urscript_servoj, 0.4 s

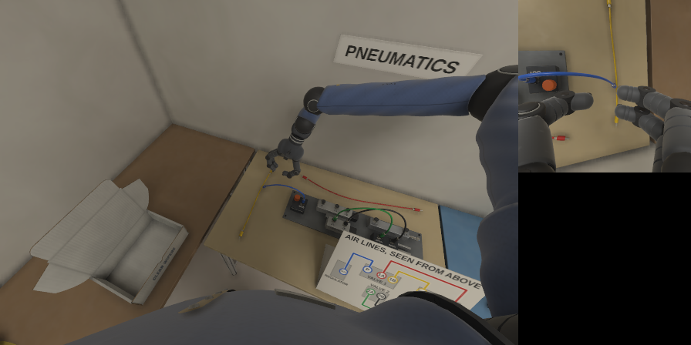R joints 85 36 -107 102 -59 8 92, 693 -84 187, -15 31 -94, 48 85 20, 30, tips 0 -27 159, 15 26 160, -15 26 160. Torso joints 916. Base. Camera 133 -5 923, 60 1 -80, 2 -100 0
servoj([1.4914, 0.6337, -1.8725, 1.7741, -1.0287, 0.1397, 1.6133])
rq_move(204)
set_thumb([0.000, -0.027, 0.159])
set_index([0.015, 0.026, 0.160])
set_middle([-0.015, 0.026, 0.160])
set_torso([0.916])
set_base([0.000, 0.000, 0.0000])

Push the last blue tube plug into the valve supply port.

servoj([1.5335, 0.4333, -1.9884, 1.6918, -1.0672, 0.0269, 1.3517])
set_thumb([0.000, -0.028, 0.159])
set_index([0.015, 0.025, 0.160])
set_torso([0.915])
set_base([0.000, 0.000, 0.0001])
